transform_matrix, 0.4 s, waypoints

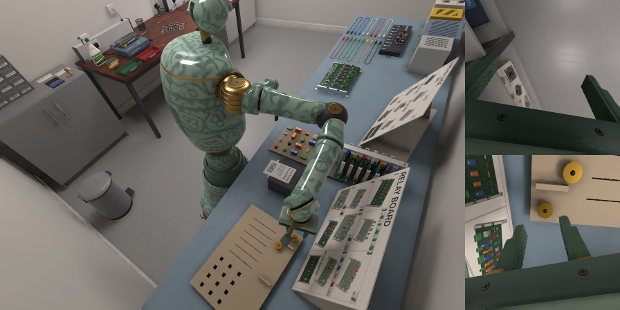R 48 -647 905, 1 0 -100, -68 73 -1, 43. L 398 105 706, 0 0 -100, 0 100 0, 110. Base. Camera -166 -869 1697, 16 62 -77, 89 -42 -15
right matrix: -0.731 -0.682 0.009 0.048 -0.683 0.731 -0.002 -0.647 -0.005 -0.007 -1.000 0.905; gripper: 0.043
left matrix: -1.000 0.000 -0.001 0.398 0.000 1.000 0.000 0.105 0.001 0.000 -1.000 0.706; gripper: 0.110
base: 0.000 0.000 0.000

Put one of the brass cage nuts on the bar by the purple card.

right matrix: -0.707 -0.708 0.003 0.041 -0.708 0.707 -0.008 -0.649 0.003 -0.008 -1.000 0.894
left matrix: -1.000 0.000 0.000 0.398 0.000 1.000 0.000 0.105 0.000 0.000 -1.000 0.706
